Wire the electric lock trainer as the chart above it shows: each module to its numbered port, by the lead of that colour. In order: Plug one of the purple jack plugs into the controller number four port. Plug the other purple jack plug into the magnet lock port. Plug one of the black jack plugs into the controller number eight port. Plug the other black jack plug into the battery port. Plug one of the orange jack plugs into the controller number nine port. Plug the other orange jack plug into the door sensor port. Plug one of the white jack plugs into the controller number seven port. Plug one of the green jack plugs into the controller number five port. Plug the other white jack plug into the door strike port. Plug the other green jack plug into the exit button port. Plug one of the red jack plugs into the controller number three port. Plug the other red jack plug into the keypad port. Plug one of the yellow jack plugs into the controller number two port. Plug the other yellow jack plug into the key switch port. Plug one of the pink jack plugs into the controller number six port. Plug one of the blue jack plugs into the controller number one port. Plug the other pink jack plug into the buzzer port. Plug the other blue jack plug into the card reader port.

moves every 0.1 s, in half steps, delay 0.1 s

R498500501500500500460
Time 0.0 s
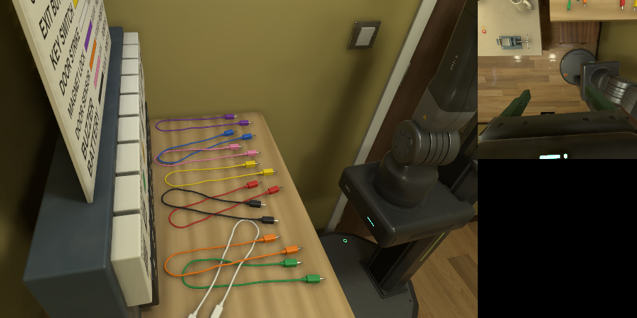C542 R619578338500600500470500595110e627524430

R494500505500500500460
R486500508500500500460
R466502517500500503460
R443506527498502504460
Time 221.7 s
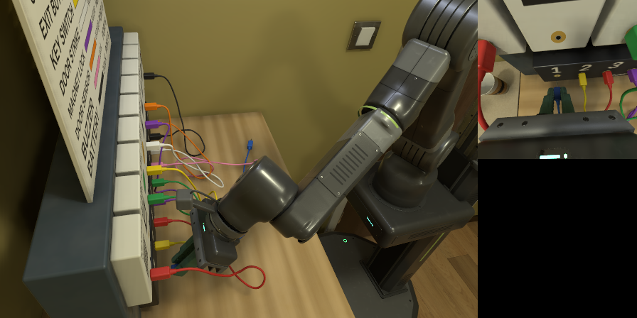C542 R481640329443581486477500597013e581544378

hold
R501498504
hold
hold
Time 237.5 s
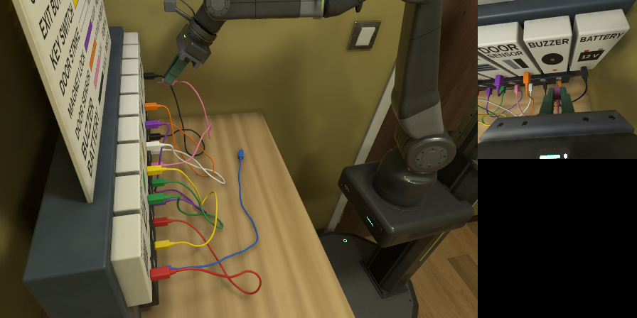C542 R458610436444581486477501597013e577536423

R489514495500500503500
R499504498
hold
R502498499
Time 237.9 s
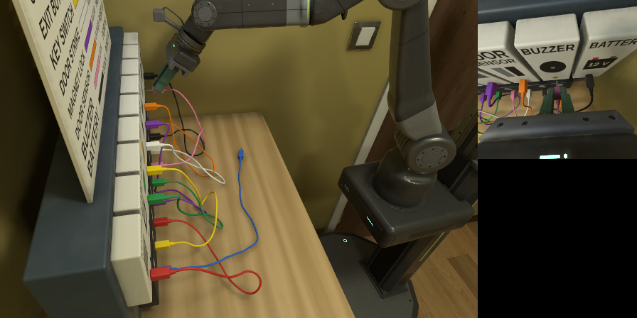C542 R455614435443581486477501597013e575537423

hold
hold
R499498496
R495498494
R494498495
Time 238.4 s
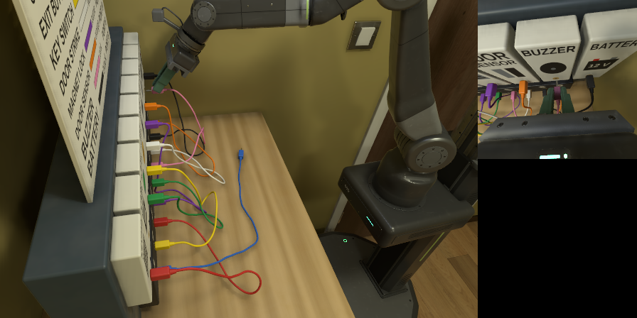C542 R454614434443581486477501597013e575538423

R494498495
R492498496
R489498495
R489502495
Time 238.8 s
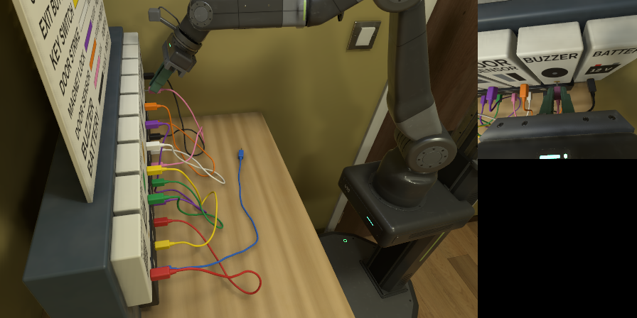C542 R452613434443581486477501597013e573538422

R490500497
R490500497
R486502495
R485502496
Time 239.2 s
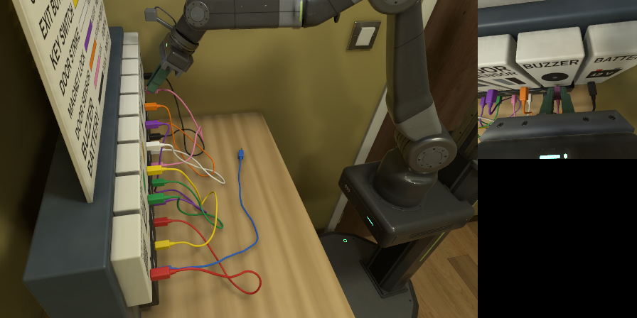C542 R451613433444581486477501597013e571540422

R484502494
hold
hold
R493502497
R496502498
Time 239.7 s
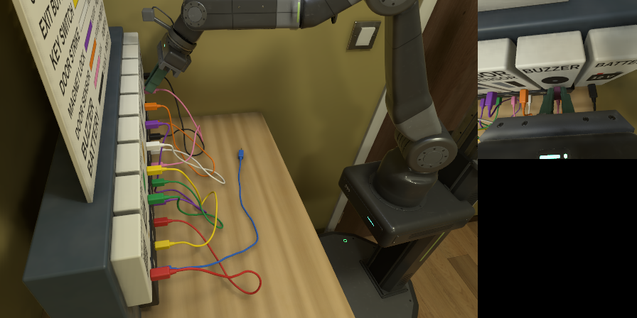C542 R450613433444581486477501597013e570540422

hold
hold
R500500500500500500500
hold
hold
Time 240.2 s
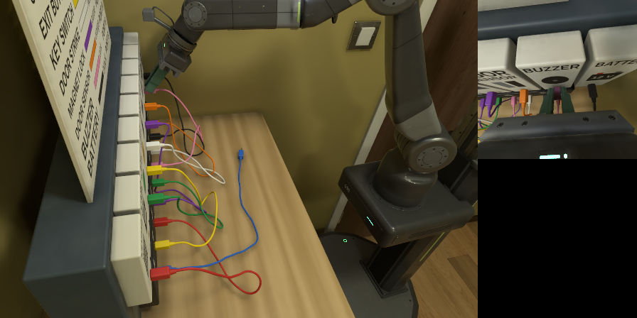C542 R450613433443581486477501597013e571540422

hold
R502498499
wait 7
R503498500500500500515
hold
hold
hold
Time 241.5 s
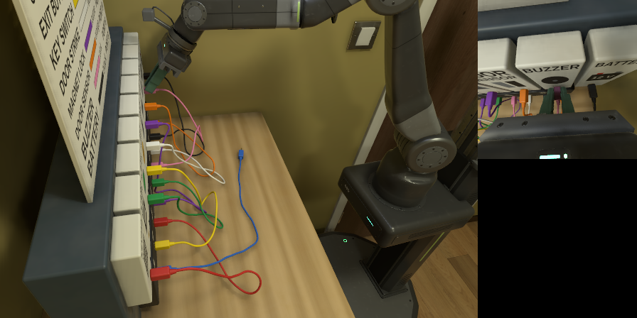C542 R450613433443581486477501597025e571540422

hold
R503498498
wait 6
R503498498
hold
hold
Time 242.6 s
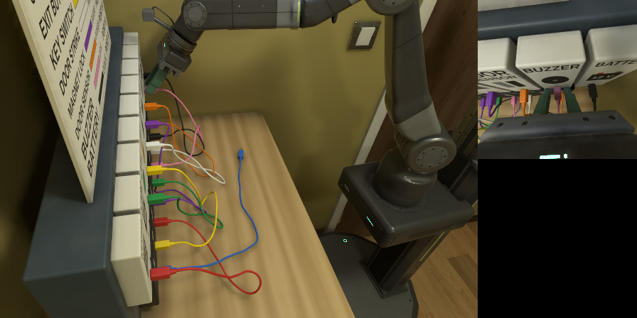C542 R450613433444581486477501597028e571540422

hold
R504494499
R510488500500502503500
R531476502500510503500
R557468501500520500500
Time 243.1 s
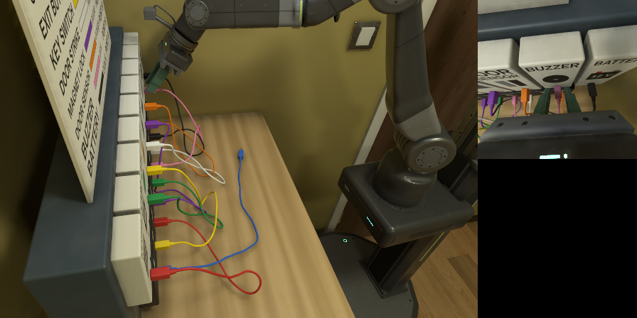C542 R453611433442581487480501598028e574538422

R580472499499534498500
R593486495498548497500
R589500490499552498500
R581510489497552500500
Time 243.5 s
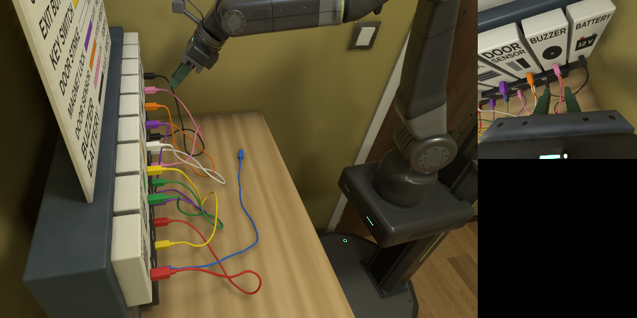C542 R471608433442581505511502599028e591530418

R573518489497552500500
R569522490497554500500
R568528488497556500500
R568534485496560501500
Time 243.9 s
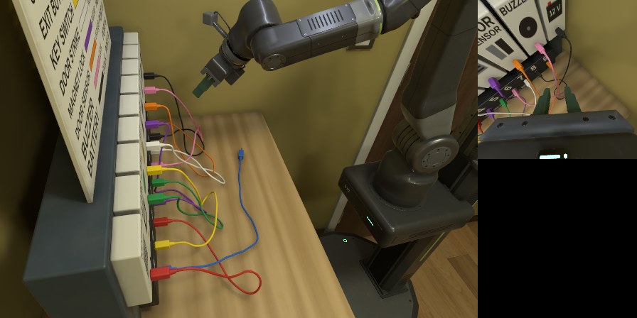C542 R486613430448582525548504587028e600527415

R569540482496566501500
R568548481496570501500
R566558479497572502500
R564568476497572502500
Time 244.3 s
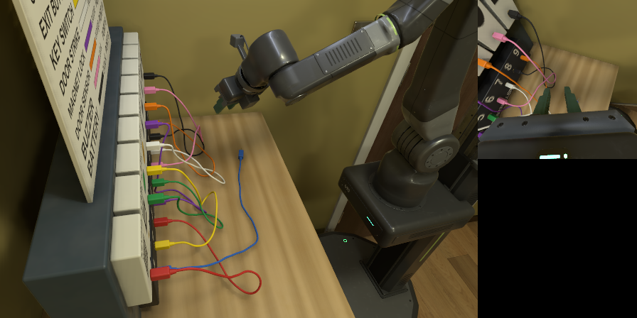C542 R500623426465582545585507553028e598528411

R557578473498570504500
R548586475498568504500
R534584485498554504500
R523572498497538502500
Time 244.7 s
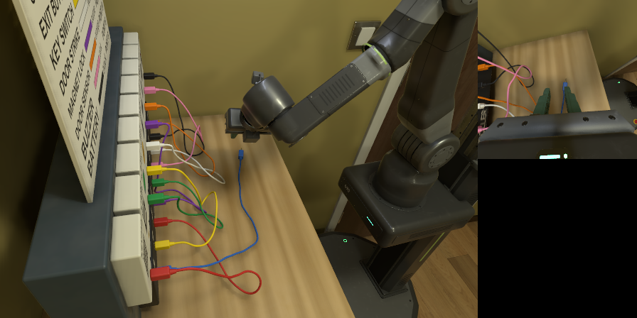C542 R510641421487582556599510508028e586534403

R514548505498522501500
R506526508
R504510505500502500500
hold
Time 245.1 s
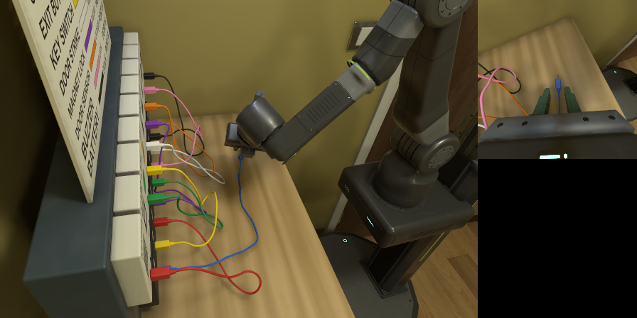C542 R512648422492582557599511498028e581536401

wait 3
R501498502
R500498503
hold
hold
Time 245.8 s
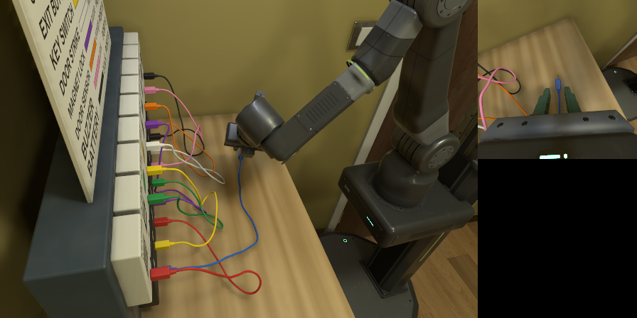C542 R511648422492582557599511498028e580536401

hold
R502506503500500497500
R501514509501502492500
R500526517502502486500
R500536524501502484500
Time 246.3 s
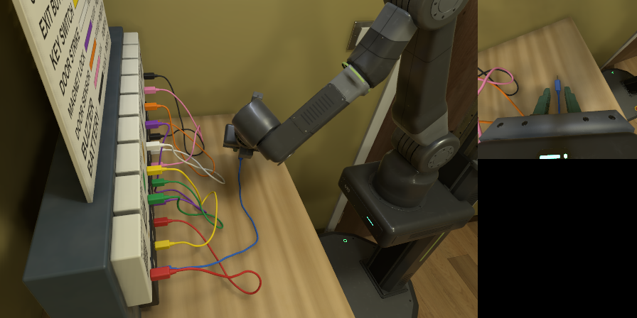C542 R511651424498582557600505497028e576539401

R502534523502500489500
R502528520503500493500
R504518512
R503508508
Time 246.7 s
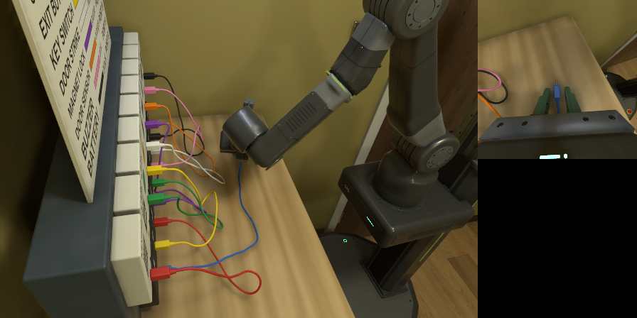C542 R511658428503581558600498497028e570542401

R502502503
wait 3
R501498502500500500472
hold
hold
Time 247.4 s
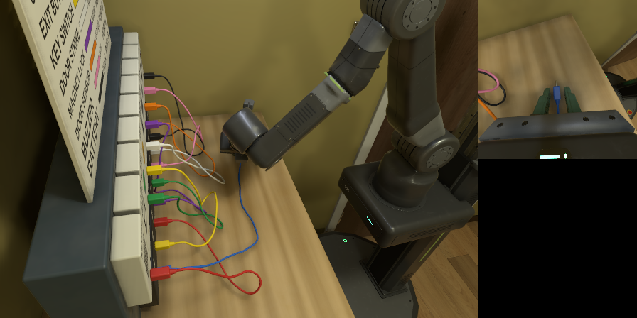C542 R511658429503581558600499497028e570542401

R503500500
hold
hold
hold
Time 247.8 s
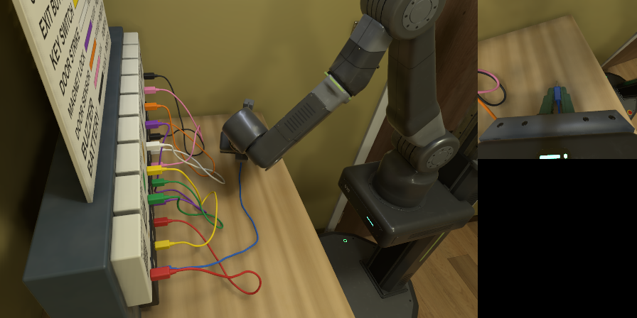C542 R511658429503581559600499497013e570542401

hold
R503492500
R502482499
R500458500
R497432500
R496402501
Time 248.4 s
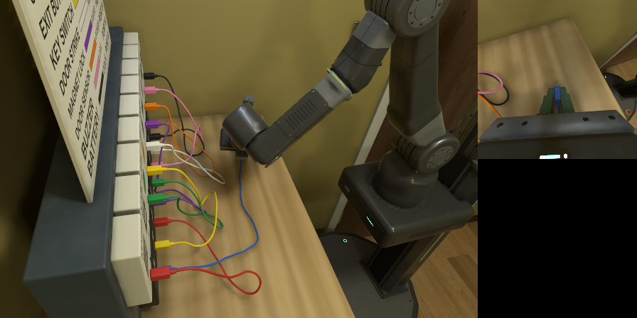C542 R511652429503581558600499497013e575539402

R492382496
R490376483500492500500
R489384464500480500500
R488410435502464499500
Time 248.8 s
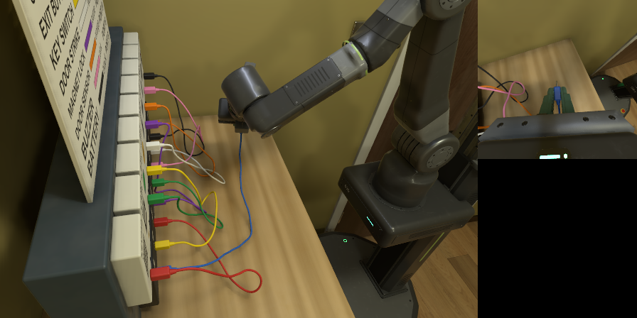C542 R509627426500582558600499501013e588532405

R486440409502450499500
R487464393500440500500
R488478391498436501500
R489484392498434501500
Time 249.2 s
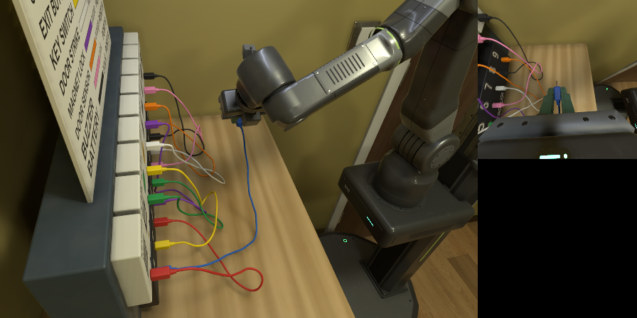C542 R505615406479581554592498539013e597530402

R489486392498434501500
R488486391498434501500
R488486391498432501500
R488486391498432501500
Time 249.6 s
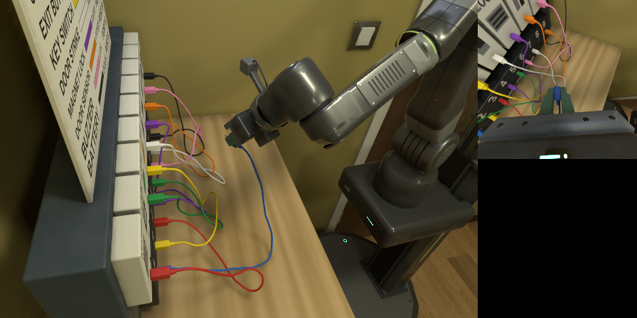C542 R503612383455581538563499577013e603528400

R488484391498434501500
R488484388498434501500
R487486386497436500500
R483486387497438500500
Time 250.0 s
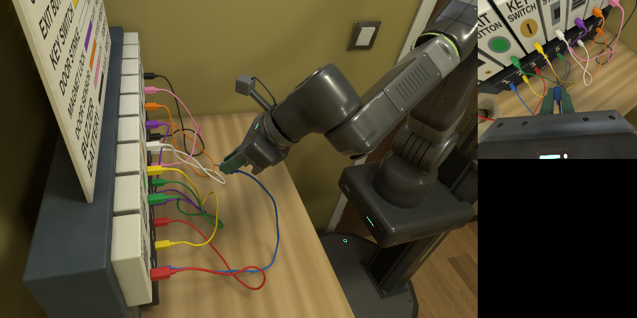C542 R500609362443581516525499597013e605528399

R475486387497442502500
R450494403497454502500
R428504424497468500500
R423522452499482498500
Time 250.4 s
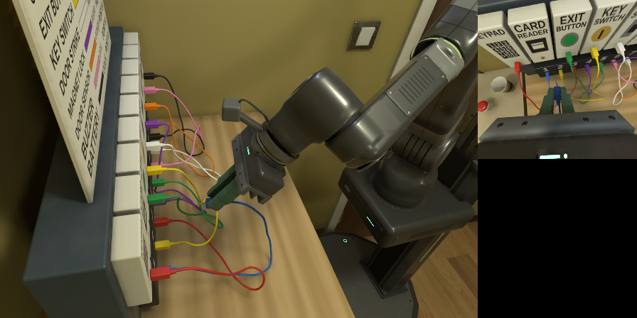C542 R494606338442581491485500599013e600531393

R436532477
R461528494
R482518498
hold
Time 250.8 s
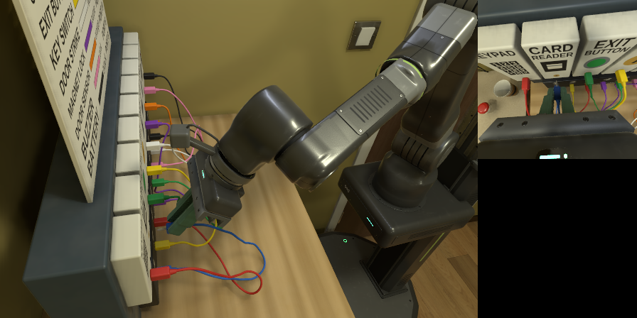C542 R481612331443581486477500597013e589537385

hold
hold
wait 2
R498500501
R494500502
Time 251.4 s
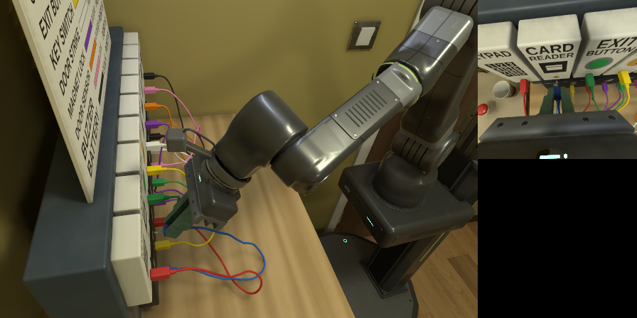C542 R480613331443581486477500597013e588538385

R490500500
R492498499
R492500499
R492498499
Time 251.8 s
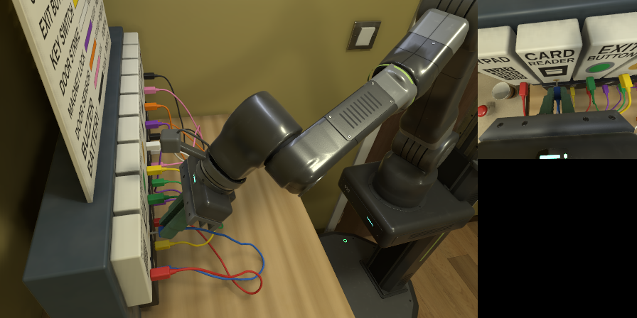C542 R478613330443581486477500597013e586539384

R490498500
R490500500
R488500501500500503500
R487500499
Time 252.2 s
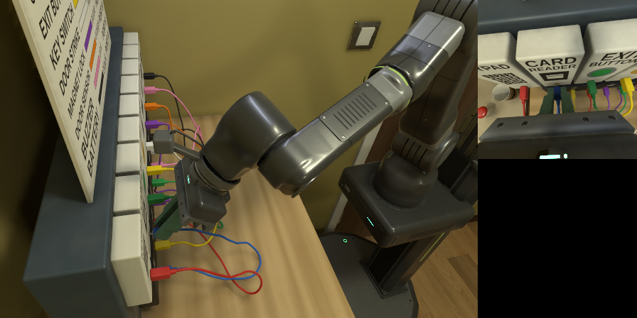C542 R476613330443581486477500597013e585540383

R484500499
R483500497
R484500499
hold
